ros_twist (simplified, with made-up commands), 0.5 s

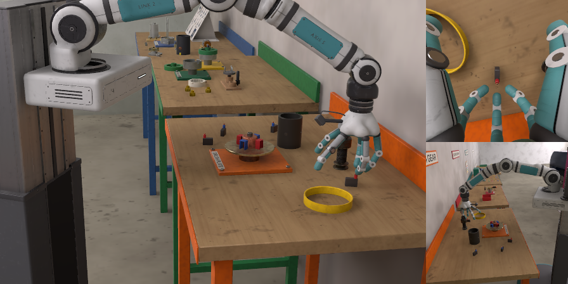R 746 167 58, 0 0 -100, 72 69 0, 98, tips 0 -119 127, 109 -35 131, 15 20 147, -16 22 147, -24 -8 147. Base. Camera 788 -1283 595, -27 91 -32, 96 29 1

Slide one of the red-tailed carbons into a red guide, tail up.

twist: {linear: {x: 0.000, y: 0.002, z: -0.044}, angular: {x: -0.01, y: -0.02, z: -0.02}}
gripper: {position: 0.098}
thumb: {thumb_x: 0.000, thumb_y: 0.000, thumb_z: 0.000}
index: {index_x: 0.000, index_y: 0.000, index_z: 0.000}
middle: {middle_x: 0.000, middle_y: 0.000, middle_z: 0.000}
ring: {ring_x: 0.000, ring_y: 0.000, ring_z: 0.000}
little: {little_x: 0.000, little_y: 0.000, little_z: 0.000}
cmd_vel: {linear: {x: 0.000, y: 0.000}, angular: {z: 0.000}}
